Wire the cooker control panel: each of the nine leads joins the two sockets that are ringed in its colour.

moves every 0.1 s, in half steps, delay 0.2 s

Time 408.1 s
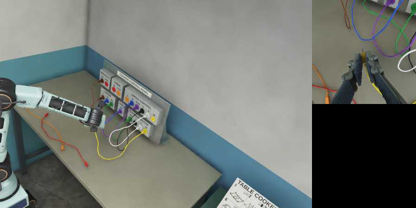C535 R464737514497573568600500505010e391653438

R565470457503538500500
R565470460501538499500
R567470464497538500500
R569470471492538503500
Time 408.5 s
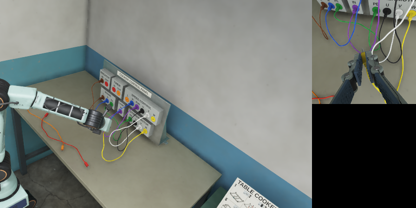C535 R478731505516572568597501477010e387652435

R575474483490538504500
R576478495490536504500
R578482511492534503500
R586484529494530503500
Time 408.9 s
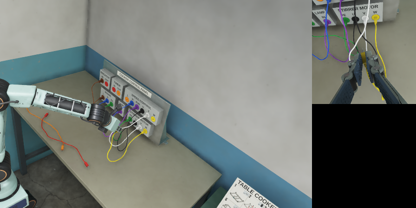C535 R494724499532575557587501450010e389652436

R589490546500522500500
R585498561508510491500
R572500566512502487500
R558502561512500487500
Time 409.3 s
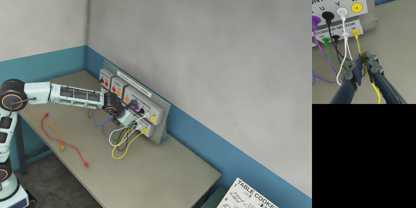C535 R512721505541579546574500433010e401656444

R542502546511500491500
R528502532
R517500519503500497500
R510502512
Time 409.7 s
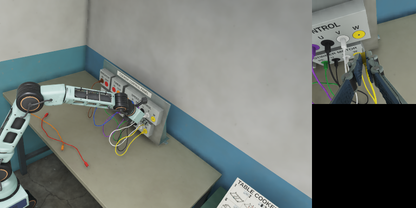C535 R525721518547571552574500432010e411660450

R506500508
R504500504
hold
hold
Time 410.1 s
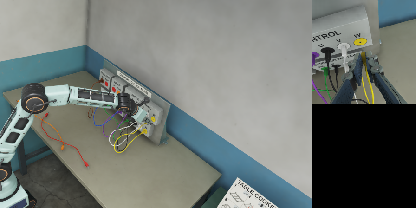C535 R528721521548570552574500432010e414662451

R503500506
R507500510
R509502511
R509500511
